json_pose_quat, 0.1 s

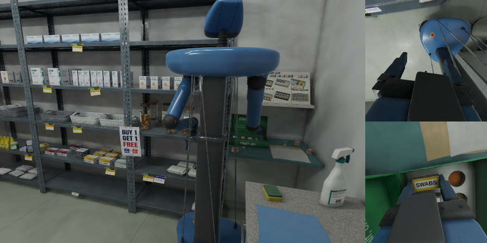R 584 -276 37, 5 -38 -93, -99 -13 0, 64. L 130 210 17, 0 0 -100, -17 -98 0, 94. Base. Camera -1279 -303 594, 90 38 -23, 40 -92 2
{"right": {"position": [0.584, -0.276, 0.037], "rotation": [0.126, 0.738, -0.647, 0.146], "gripper": 0.064}, "left": {"position": [0.130, 0.210, 0.017], "rotation": [0.000, 0.996, -0.087, 0.000], "gripper": 0.094}, "base": [0.000, 0.000, 0.000]}

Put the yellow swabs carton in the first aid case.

{"right": {"position": [0.583, -0.277, 0.036], "gripper": 0.079}}
